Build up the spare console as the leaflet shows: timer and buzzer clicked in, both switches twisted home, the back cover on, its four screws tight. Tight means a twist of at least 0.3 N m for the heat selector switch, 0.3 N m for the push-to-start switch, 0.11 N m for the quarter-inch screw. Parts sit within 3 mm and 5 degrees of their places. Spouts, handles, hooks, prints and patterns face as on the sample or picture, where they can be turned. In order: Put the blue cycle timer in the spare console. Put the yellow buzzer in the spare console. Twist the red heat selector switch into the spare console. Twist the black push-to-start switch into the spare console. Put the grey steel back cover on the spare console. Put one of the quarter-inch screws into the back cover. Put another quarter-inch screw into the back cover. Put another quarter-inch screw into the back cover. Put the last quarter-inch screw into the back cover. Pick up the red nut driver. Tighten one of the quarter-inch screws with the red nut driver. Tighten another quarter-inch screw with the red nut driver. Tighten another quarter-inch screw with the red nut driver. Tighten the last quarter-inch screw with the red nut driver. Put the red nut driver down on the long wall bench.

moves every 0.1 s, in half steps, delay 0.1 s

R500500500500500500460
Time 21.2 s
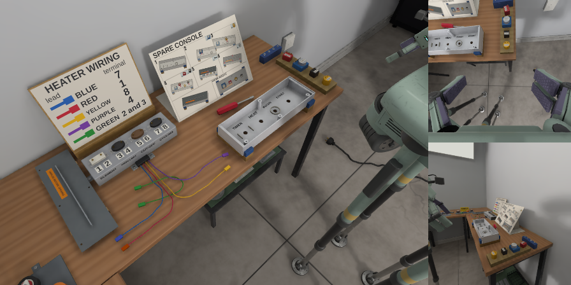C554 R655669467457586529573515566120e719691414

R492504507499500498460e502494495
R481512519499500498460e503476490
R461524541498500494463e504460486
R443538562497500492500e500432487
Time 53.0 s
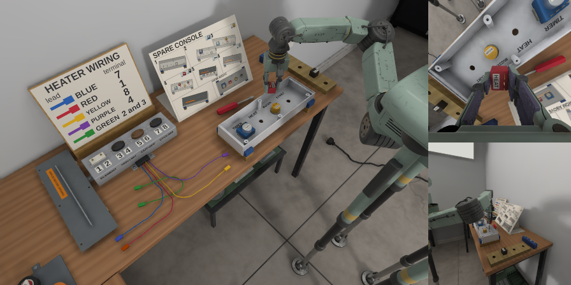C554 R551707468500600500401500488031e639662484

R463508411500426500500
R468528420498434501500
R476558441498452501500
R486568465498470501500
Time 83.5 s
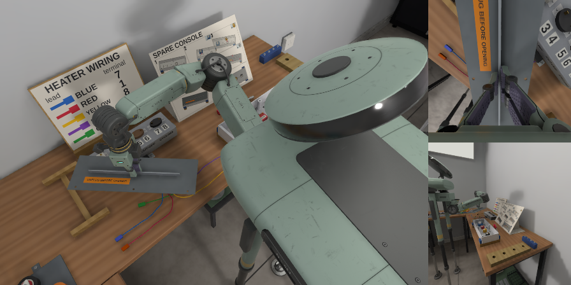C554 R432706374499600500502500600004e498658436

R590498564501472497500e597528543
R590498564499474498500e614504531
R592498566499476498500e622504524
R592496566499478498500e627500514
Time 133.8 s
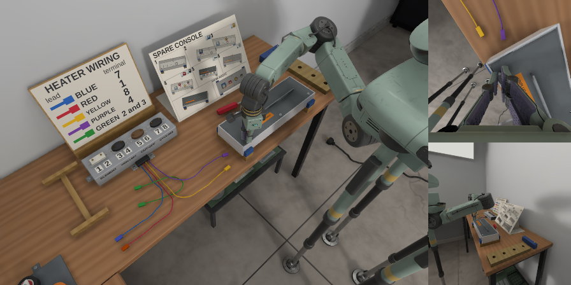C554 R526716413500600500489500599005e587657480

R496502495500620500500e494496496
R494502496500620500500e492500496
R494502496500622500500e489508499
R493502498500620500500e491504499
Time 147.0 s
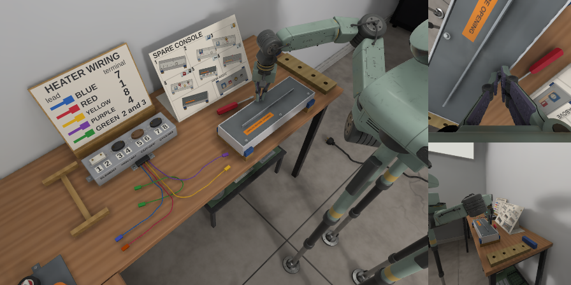C554 R542716466500600500405500531005e631658485

R505504496500620500500e504498499
R502504495500620500500e501504502
R502502495500620500500e499496498
R500502494499620498500e499504503
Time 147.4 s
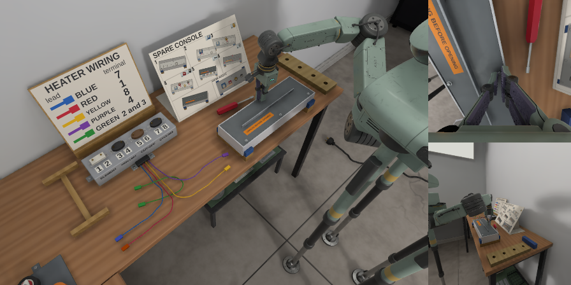C554 R543716465500600500463500593005e631657484

R500502494499620498500e494500500
R498502494500622500500e495510504
R496502495500620500500e496498499
R495502498500618500500e492504503
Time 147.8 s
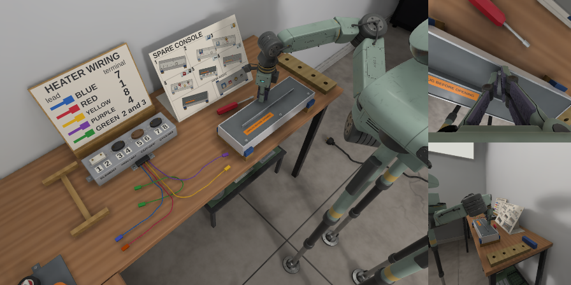C554 R543716464500600500548500588005e631658485

R495502498500620500500e494496500
R493502498500618500500e492504503
R494502500500622500500e496496499
R494502502500618500500e492506503
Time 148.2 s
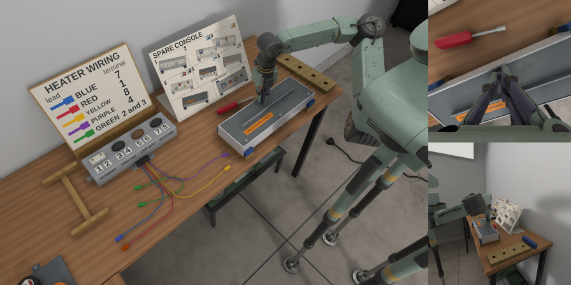C554 R542716463500600500598500519005e629657485

R494502502500616500500e496496499
R495502504500598500500
R497502503500574500500
R499502503500542500500
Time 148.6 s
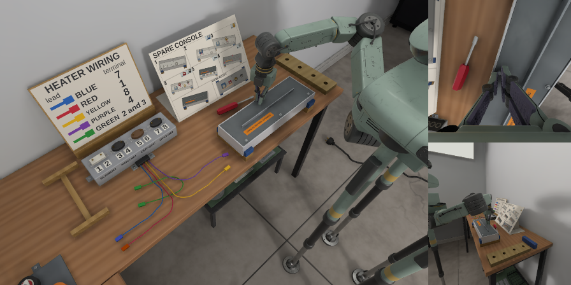C554 R541716463500600500582500442005e628655484

hold
hold
hold
R500502500500500500516
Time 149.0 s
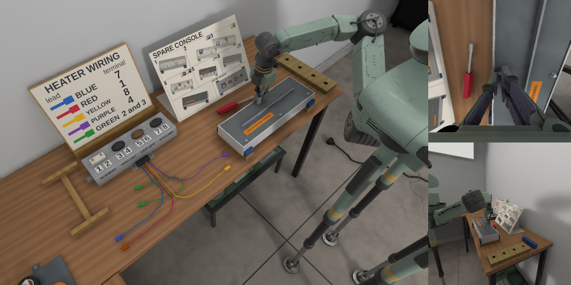C554 R540716463500600500569500428005e629653483

hold
R500502500500498500500
hold
hold
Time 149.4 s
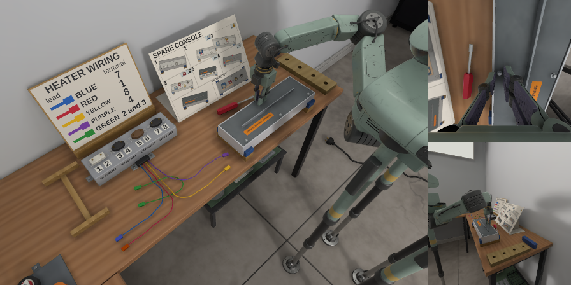C554 R540716463500600500569500428020e629653483

hold
R498490501
R498474501
R485464505501504497500e480498503
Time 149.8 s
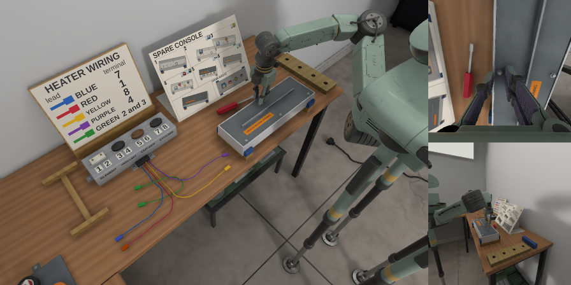C554 R540715463500600500570500428022e629653483

R460462512504510492500e439506508
R430474518509516489500e404498503
R413494523512520485500
R409508525512522485500
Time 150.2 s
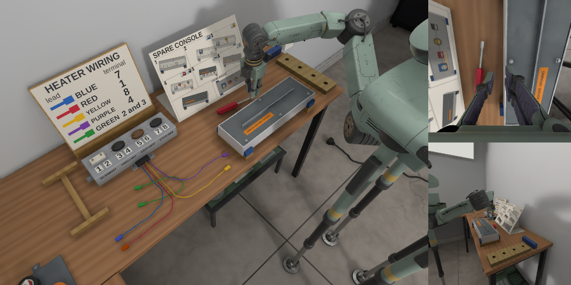C554 R530708466506600503563499422022e617652484

R411512524512520485500
R424512520511518488500
R450508513510512492500
R474504509
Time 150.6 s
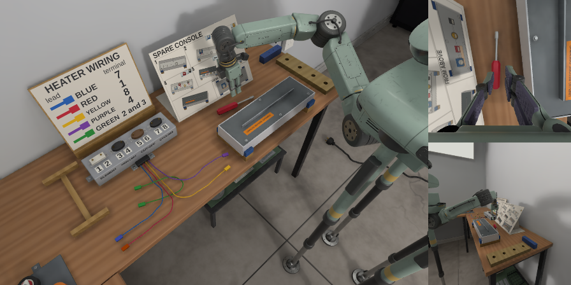C554 R513710471518598509551498414022e593651479

R491500503503502501500
hold
hold
hold
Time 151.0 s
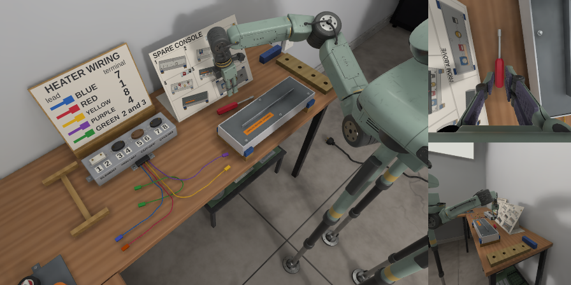C554 R511710471518598510550500413022e589651478

hold
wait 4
R500520500500500500521
R498542501
R499572503
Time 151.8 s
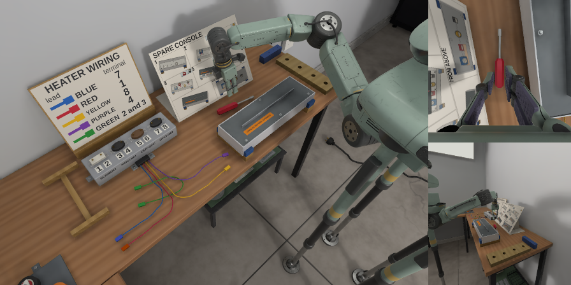C554 R511712471518598510550500413022e589652478

R500594500
R502596499
R500578500
R499546498
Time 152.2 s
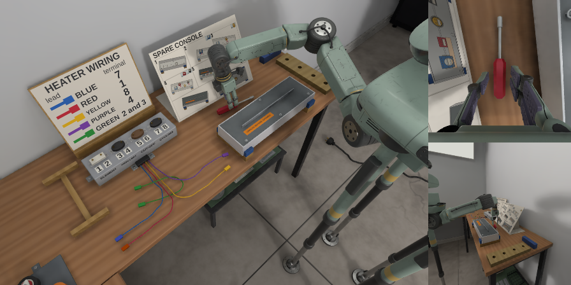C554 R511730472518598510550500413043e588659481

R499520498
R500506500
hold
hold
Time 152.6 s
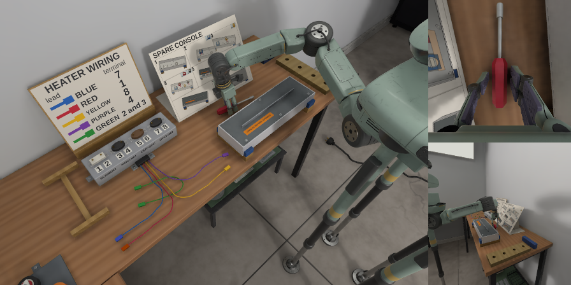C554 R511736471518598510550500413043e587662482

hold
R500500500500500500460
R500500500500500500460
R500500500500500500460
R500500500500500500464
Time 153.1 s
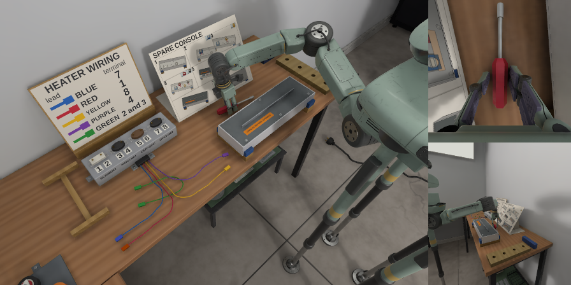C554 R511736471518598510550500413036e587662482

hold
hold
hold
hold
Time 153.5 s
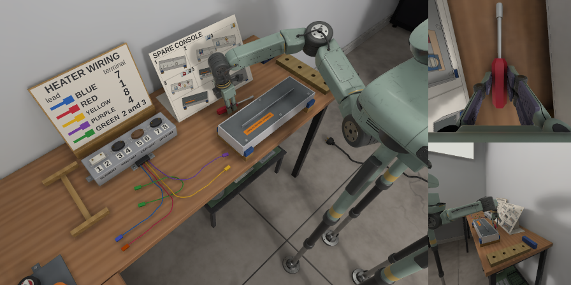C554 R511736471518598510550500413028e587662482

R500490500
R500472500e504492499
R515448506499500503500e527482504
R537432517494500508500
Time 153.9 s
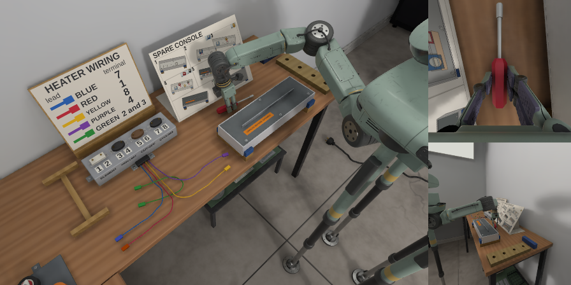C554 R511733471518598510550500413028e588661482

R561428530491500516500
R578442537487500519500
R588452540486500522500
R592456540484500522500
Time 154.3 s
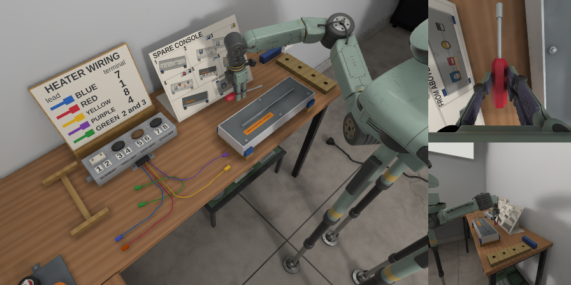C554 R522720477507600505550500414028e607656485

R593458542483500525500e643526498
R591460543483500525500e634538490
R591464545483498525500e629546481
R593468544482498527500e622552473
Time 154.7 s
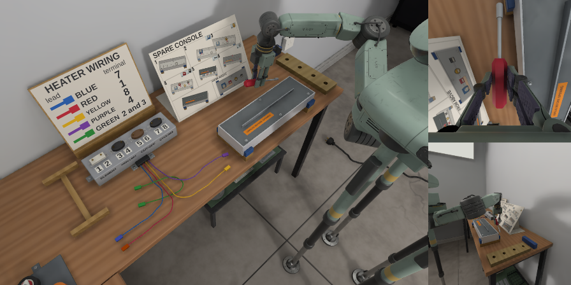C554 R542711486489599494550500414028e638660484

R593472542481500530500e615564467
R593476544479500532500e605574462
R596480547476500536500e590584461
R596484547475500538500
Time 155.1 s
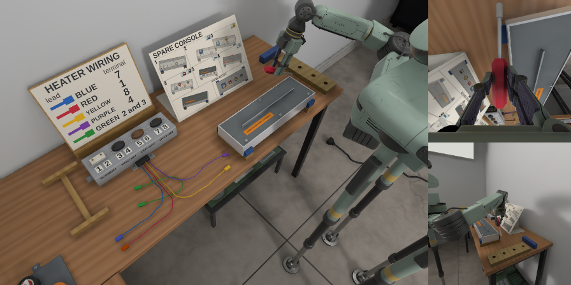C554 R562704495467592480551500414028e663673477

R596488545476498540500
R596492545476498542500
R594494546474500543500
R596496547473500543500
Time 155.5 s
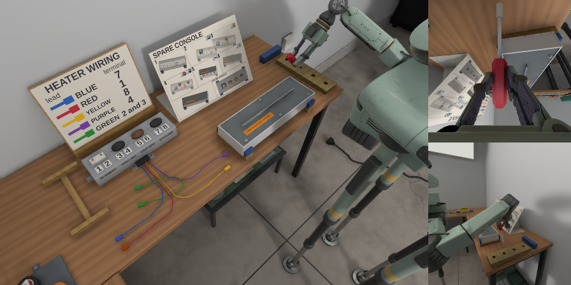C554 R582701505442574465552500414028e677692468

R596496545474500543500
R591498543476498540500
R571504535479498532500
R539516521487500519500
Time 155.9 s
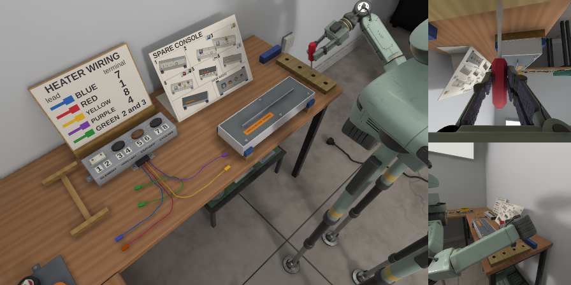C554 R603700514423544454552500414028e680705464

R510518505496500506500
R500508500
hold
hold
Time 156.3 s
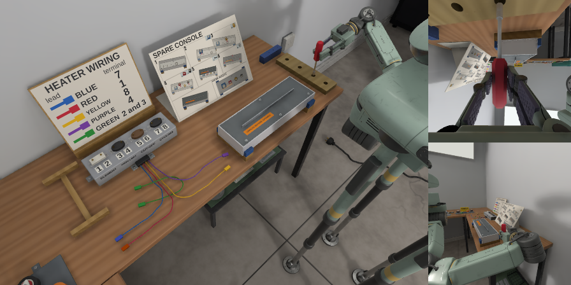C554 R608703517419534451552500414028e679709463

hold
hold
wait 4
R500506500
R500512500
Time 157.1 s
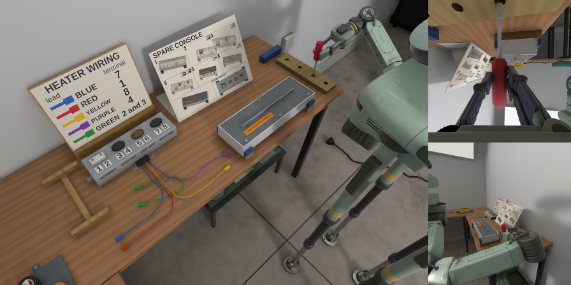C554 R608703517420534451552500414028e679709463

R500518500e496516499
R500522500
R500520500
R502514499
